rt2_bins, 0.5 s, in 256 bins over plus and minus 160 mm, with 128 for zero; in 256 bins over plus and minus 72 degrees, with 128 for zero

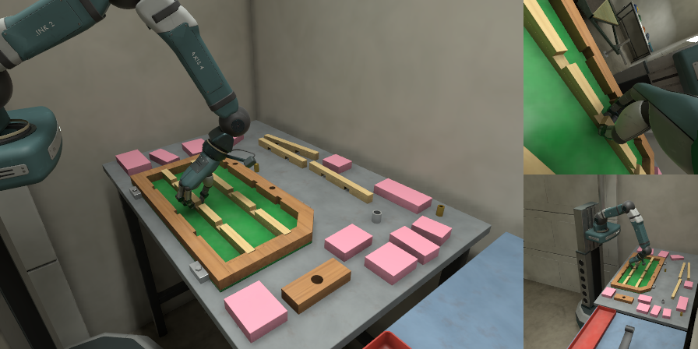R 427 -41 27, -7 30 -95, -96 -28 -2, 14, tips 15 31 124, 20 59 126, 4 59 125. Base. Camera 297 -835 524, 33 82 -48, 92 -39 -5

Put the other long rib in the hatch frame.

0 128 128 128 128 129 128 173 128 111 131 128 145 131 128 138 129 128 128 128
